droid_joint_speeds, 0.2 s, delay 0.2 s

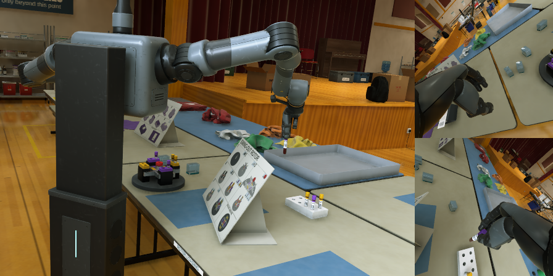R joints 47 110 -71 113 101 -24 -1, 513 -477 1100, 0 0 -100, 97 24 0, 7, tips 16 35 123, 25 58 125, 6 59 124, -13 42 57. L joints 17 68 -17 104 73 -59 -4, 590 362 1089, 0 0 -100, -89 46 0, 39, tips 17 -19 124, 26 -74 125, 6 -75 124, -13 -40 66. Torso joints 818. Base. Camera -1066 -732 1425, 91 34 -23, 37 -93 8

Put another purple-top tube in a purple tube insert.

[0.12, -0.15, 0.24, 0.43, -0.25, -0.26, 0.13, 1.00, -0.004, -0.008, 0.005, 0.005, 0.008, 0.001, 0.000, 0.009, 0.005, 0.000, 0.005, 0.000, 0.00, 0.00, 0.00, 0.01, 0.00, 0.00, 0.00, 0.59, 0.000, 0.000, 0.000, 0.000, 0.000, 0.000, 0.000, 0.000, 0.000, 0.000, 0.000, 0.000, 0.000, 0.000, 0.000, 0.00]
